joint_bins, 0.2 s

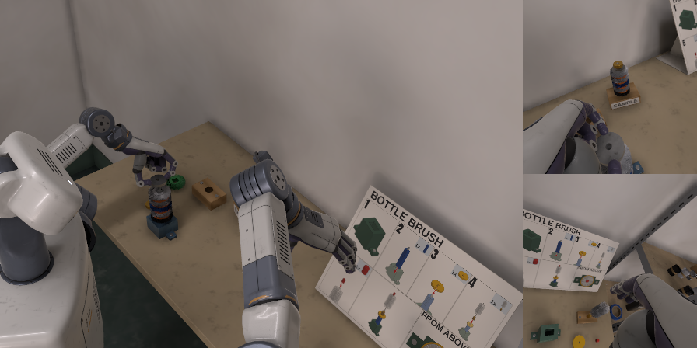R joints 111 11 -81 96 -106 97 -97, 518 59 1214, 0 0 -100, 100 0 0, 96, tips 15 -12 123, 21 106 124, 4 106 125, -13 107 122, -28 104 102. L joints -48 31 75 112 87 -76 -2, 233 573 964, 18 -38 -91, -90 -43 0, 22, tips 17 -21 107, 17 -71 108, 6 -45 63, -10 -43 56, -22 -42 51. Torso joints 725. Base. Camera 299 -742 2116, 11 75 -65, 99 -12 3

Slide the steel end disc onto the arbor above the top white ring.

128 128 128 128 128 128 128 255 128 128 128 128 128 128 128 128 128 128 128 128 128 128 128 129 128 127 127 127 129 127 17 128 128 128 128 128 128 128 128 128 128 128 128 128 128 128 128 128 128 128
